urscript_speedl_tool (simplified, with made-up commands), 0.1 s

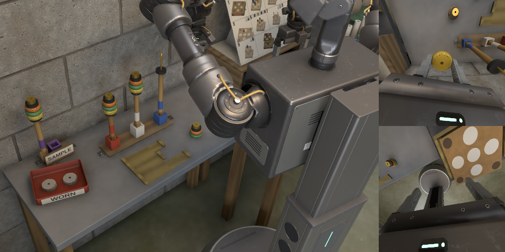R 399 805 1267, 0 100 0, 87 0 49, 110. L 66 870 1309, 0 100 1, -91 0 -41, 46. Base. Camera 1850, 4 68 74, 100 -6 0

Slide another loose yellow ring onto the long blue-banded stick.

right: speedl(in_tool([0.000, 0.000, 0.000, 0.00, 0.00, 0.00]), a=5)
right: rq_move(0)
left: speedl(in_tool([0.006, 0.104, -0.214, 0.00, 0.00, 0.00]), a=5)
left: rq_move(166)
set_base([0.000, 0.000, 0.00])
